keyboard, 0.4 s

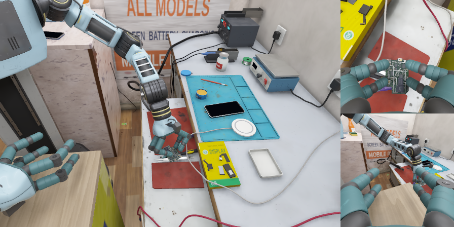R -227 352 264, 34 21 92, 94 -13 -32, 66, tips 19 -41 131, 19 42 131, -19 41 131, -19 -41 131. L 33 564 408, 30 83 -46, -84 0 -54, 23, tips 19 20 109, 19 -20 109, -19 -24 111, -19 24 110. Camera 637, 3 68 73, 100 -4 0

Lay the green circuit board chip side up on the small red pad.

R> x1 L> d6 f19 s27 q14 middle 0 1 -1 ring 0 -2 -2
